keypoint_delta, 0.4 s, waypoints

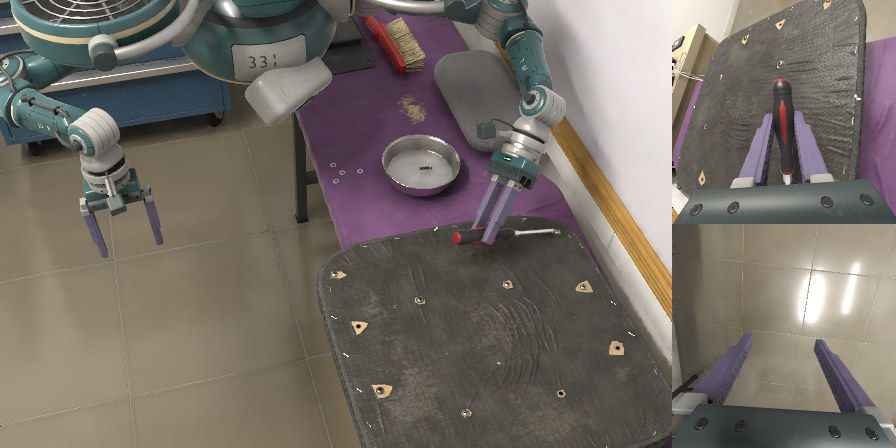R -331 1064 898, 8 99 -9, -96 5 -27, 80. L 250 1045 907, -41 65 -64, -45 46 76, 24. Camera 1170, 1 75 66, 100 -1 0

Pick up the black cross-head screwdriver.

R500500500 L498500494517495480513503498
